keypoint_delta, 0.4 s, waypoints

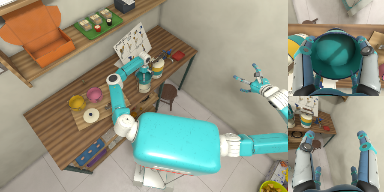R 575 675 491, -7 50 86, 99 12 1, 126, tips 0 -73 123, 72 0 123, 0 72 123, -72 0 123. L 27 1060 786, 1 100 0, 1 0 -100, 124, tips 0 69 123, 69 0 123, 0 -68 123, -68 0 124. Base. Camera 1252, 2 87 48, 100 -3 0

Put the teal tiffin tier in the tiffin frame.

R500500500 L500568501500501515501501485t500475504i455505502m502544501r542505502 B500500500
